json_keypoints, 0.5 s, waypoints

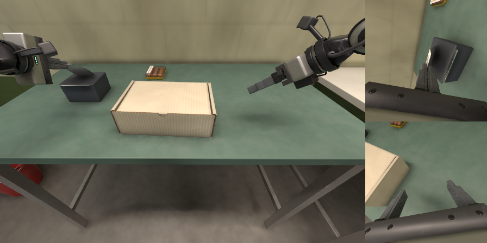R 514 -233 112, 53 44 -73, 60 -80 -4, 88. L 575 369 147, 91 -1 -43, -43 0 -91, 0. Base. Head 0 41. Camera 124 0 311, 75 0 -66, 0 -100 0
{"right": {"points": [450.6, -285.5, 199.2, 481.1, -189.6, 114.3, 546.4, -275.8, 109.5]}, "left": {"points": [466.2, 369.3, 198.3, 570.6, 368.5, 138.2, 579.1, 368.5, 156.3]}, "base": [0.0, 0.0, 0.000], "head": [-0.001, 0.720]}

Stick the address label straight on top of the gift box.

{"right": {"points": [450.5, -285.6, 199.1, 481.1, -189.7, 114.3, 546.4, -275.8, 109.5]}, "left": {"points": [469.9, 369.5, 216.0, 574.4, 368.9, 156.1, 582.8, 368.8, 174.2]}, "base": [0.6, 0.1, 0.000]}
